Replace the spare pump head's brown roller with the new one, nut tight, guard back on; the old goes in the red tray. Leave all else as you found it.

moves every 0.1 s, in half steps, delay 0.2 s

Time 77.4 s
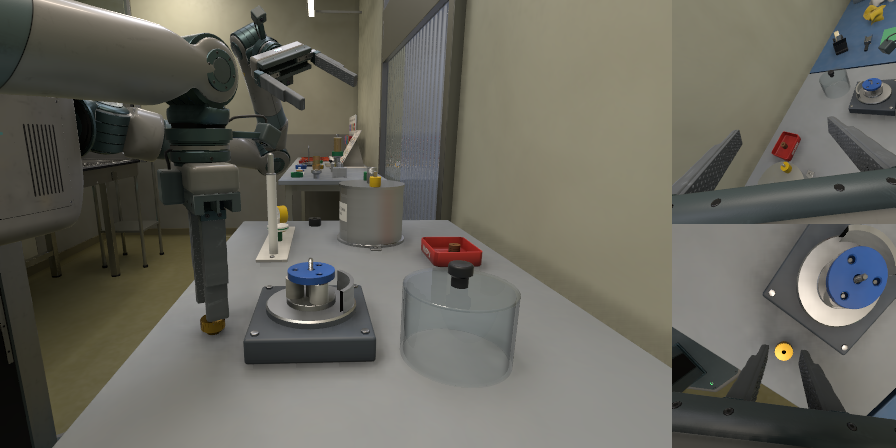C513 R462554357500600500550500414045e412486288 L497481447568544442427537442128e451516540

hold
R497506500
hold
R497498500500500500460
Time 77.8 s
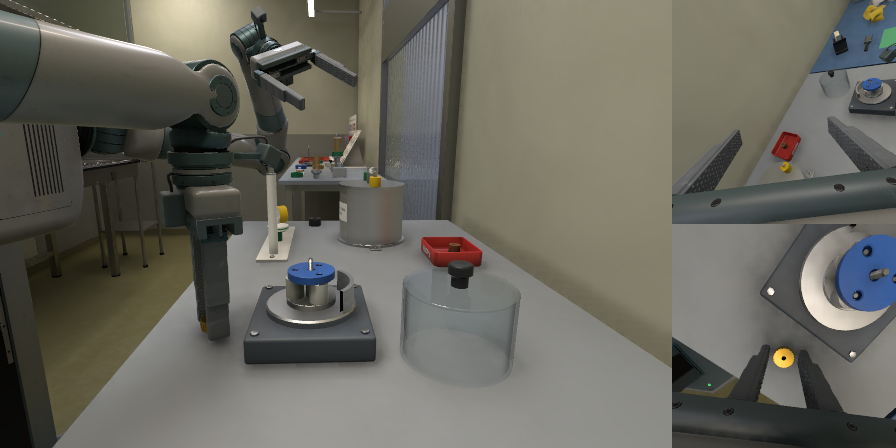C513 R462559357500600500551500414042e413489288 L498482447568544442427537442128e451516540

R499498498500500500460
R499498498500500500472
hold
hold
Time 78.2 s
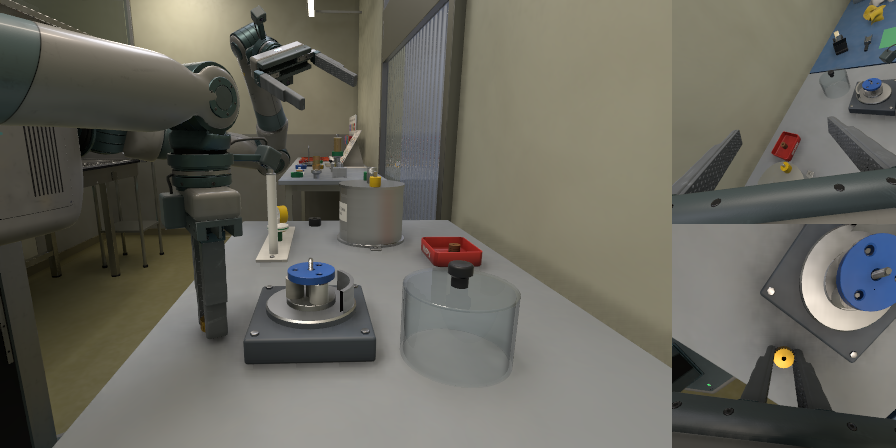C513 R462560357500600500551500414027e413489288 L497481447568544442427537442128e451516540

hold
R500476500500486500500
R500454500500472500500
R506434501500460500500
R510430500500458500500
R518428500500456500500
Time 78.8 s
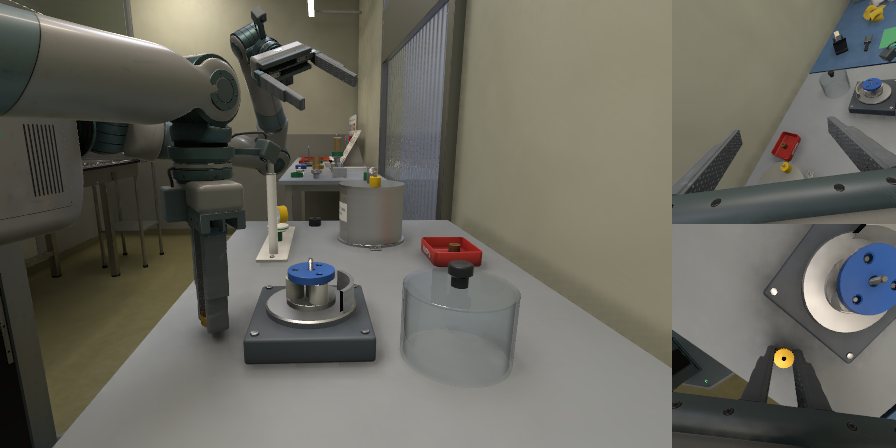C513 R463556357500600500557500418027e413488288 L498482447568544442427537442128e451516540

R524430501500454500500
R533436502500454500500
R540440501500454500500
R548448502500454500500
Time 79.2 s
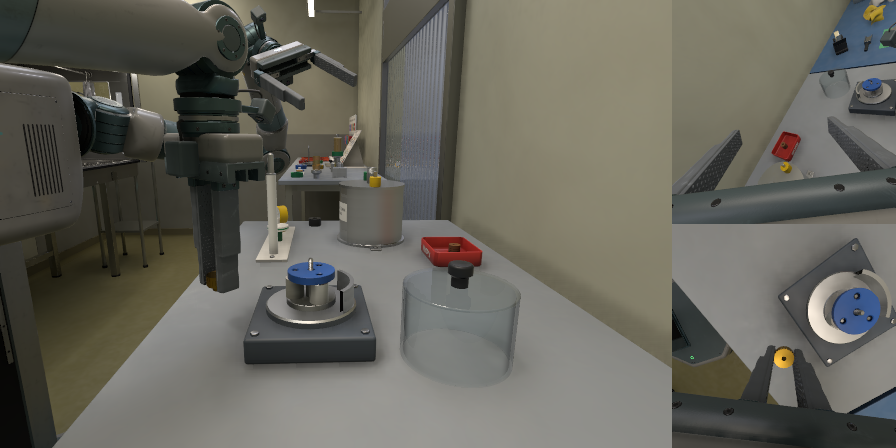C513 R466544357499600500577500437027e414482290 L497481447568544442427537442128e451516540

R555456501499454498500e525478537
R561466502500454497500
R565474501500454497500
R568488501502454499500
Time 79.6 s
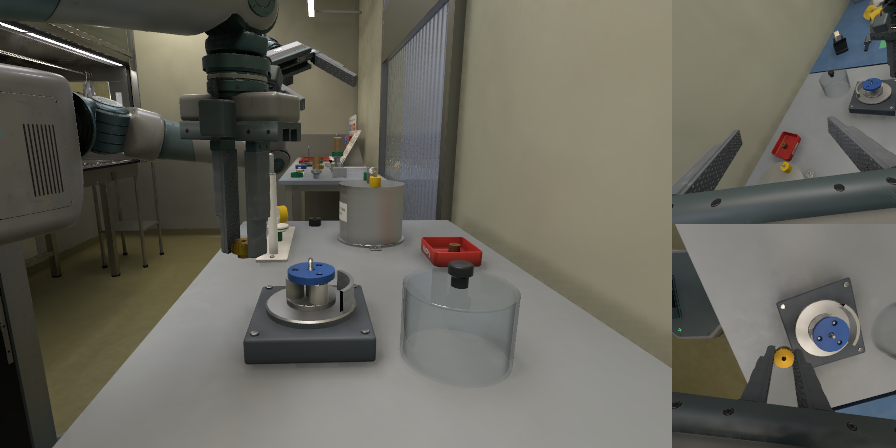C513 R474535358499600500592501461027e418478296 L498481447568544442427537442128e451516540

R568498501500456500500
R557514503499460498500
R543522501499466498500
R521518501500478497500
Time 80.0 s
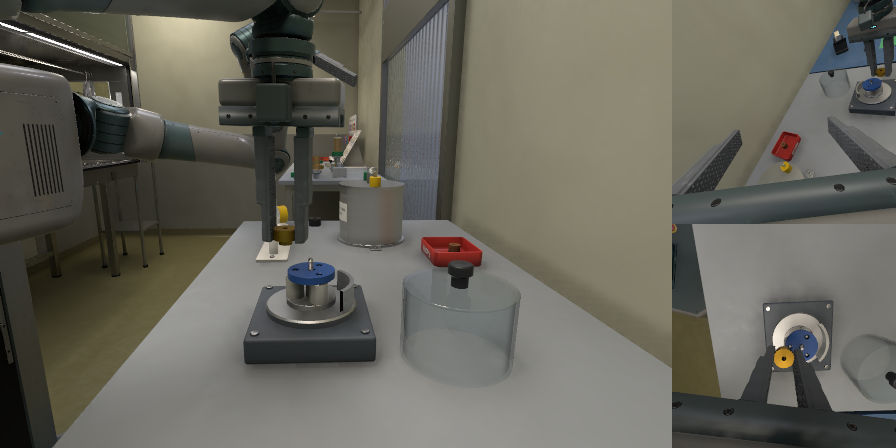C513 R487532358499600501599501489027e423477303 L497482447568544442427537442128e451516540

hold
hold
hold
hold
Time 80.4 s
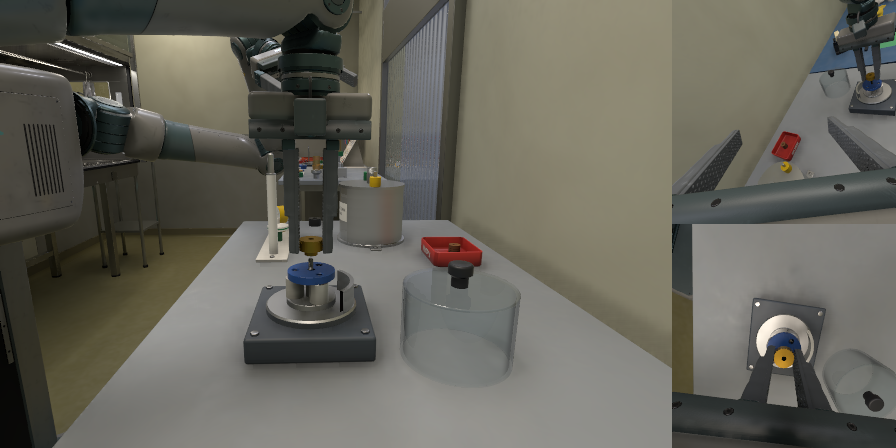C513 R493535358500600500600500505027e426479307 L498482447568544442427537442128e451516540

hold
R497502497
R497504497
R497508497
R499510498
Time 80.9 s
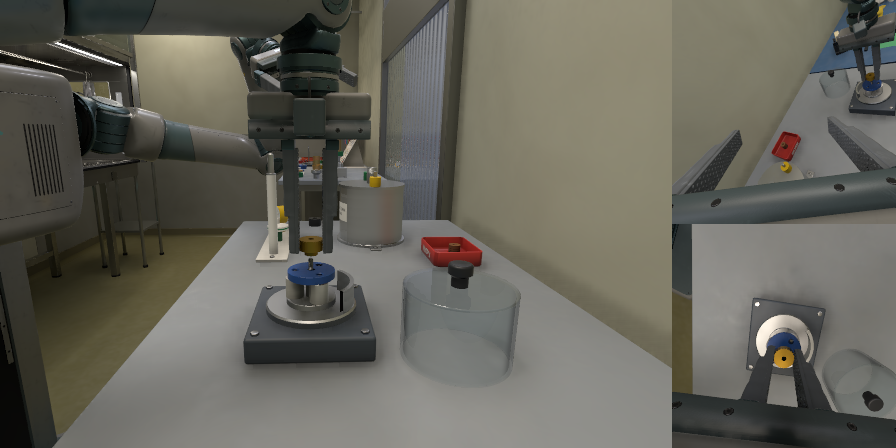C513 R493535358500600500600500505027e426479307 L498482447568544442427537442128e451516541

R499512498
R497512500
R499498498
hold
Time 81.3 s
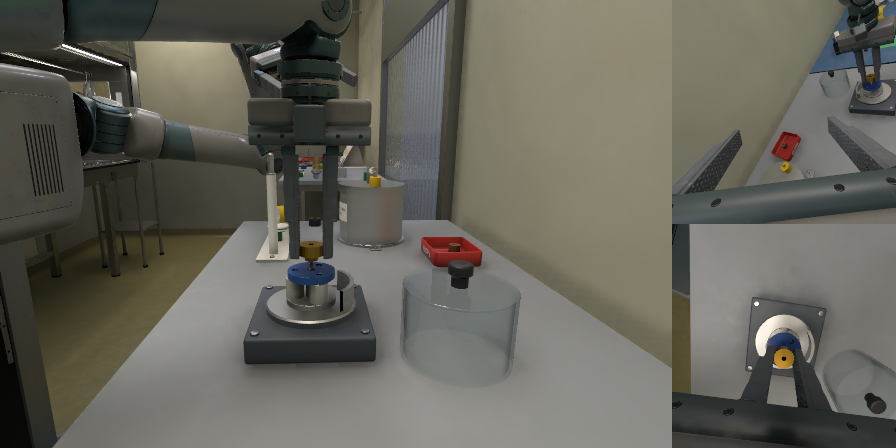C513 R493537358500600500600500505027e426480307 L497481447568544442427537442128e451516541

hold
hold
hold
hold
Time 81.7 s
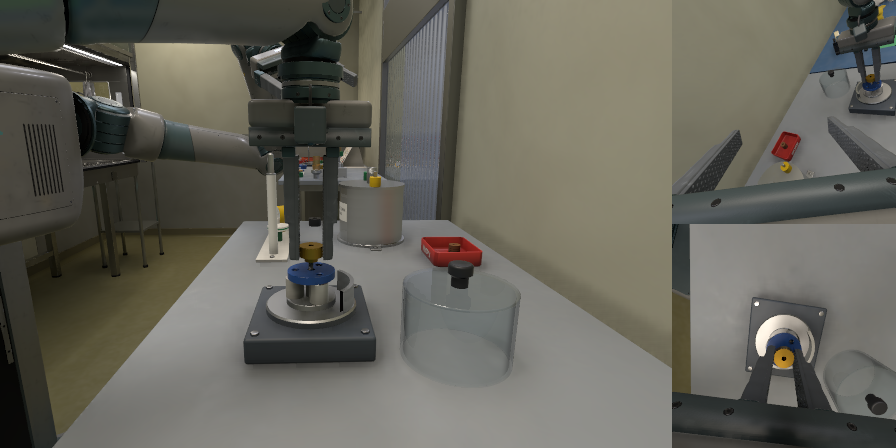C513 R493537358499600500600501505027e426480307 L497482447568544442427537442128e451516540

hold
R499498498499500498500
R497500500
R497506500
R497510500
R497512497
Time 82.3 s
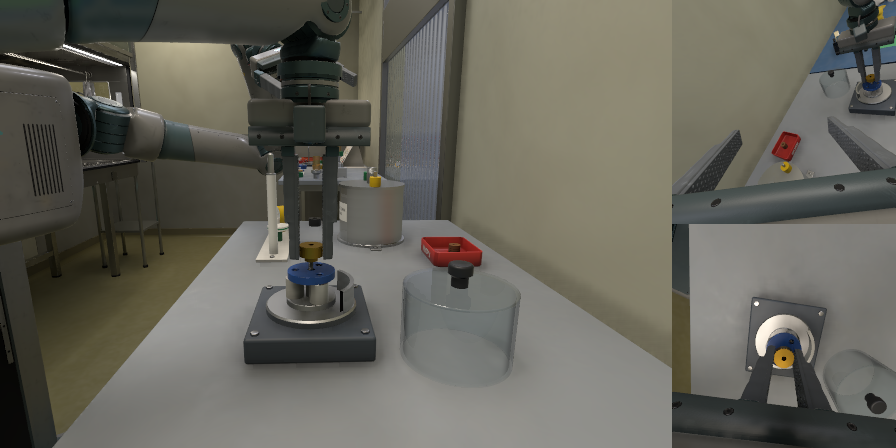C513 R493537358500600500600500504027e426480307 L497481447568544442427537442128e451516540

R497508497
hold
R499498498
hold
hold
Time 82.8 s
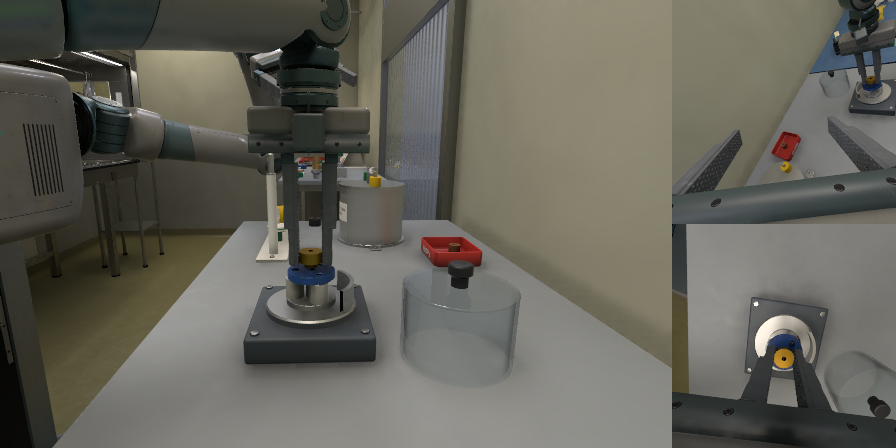C513 R492539358500600500600500505026e426481306 L497481447568544442427537442128e451516541

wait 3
R499498498499542498500
R499498498499584498500
R499498498499614498500
R499498498499620498500
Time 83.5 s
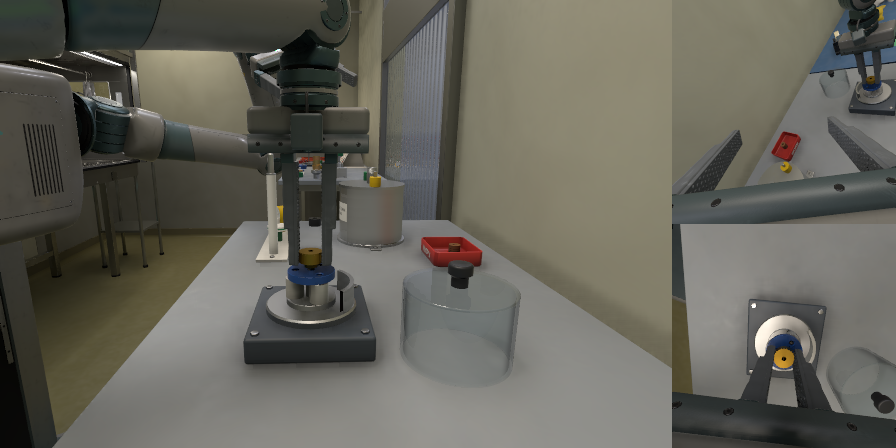C513 R492539358500600500600500491026e426481306 L497481447568544442427537442128e451516540

R499498498499620498500
R499498498499620498500
R499498498499620498500
R497498497497622497500
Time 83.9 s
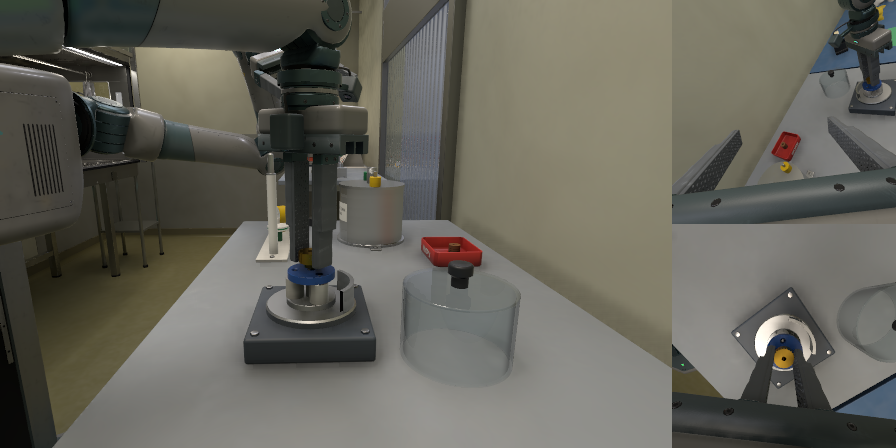C513 R492539358500600500568500427026e426480307 L497481447568544442427537442128e451516540

R497498497496622498500
R497498497497622500500e501484507
R497500497497620500500
R497500497497620500500
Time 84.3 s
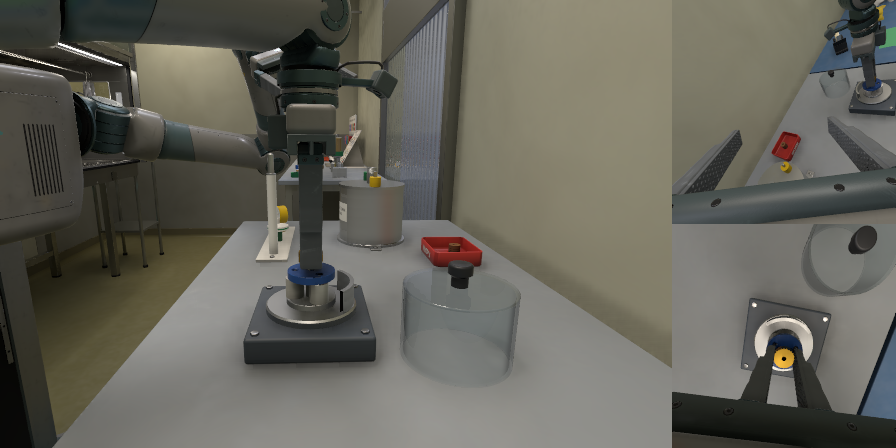C513 R492539358500600500499500400026e425479306 L497481447568544442427537442128e451516540

R497500497497620500500
R497500497497622500500
R497500497497622500500
R497500497498622501500
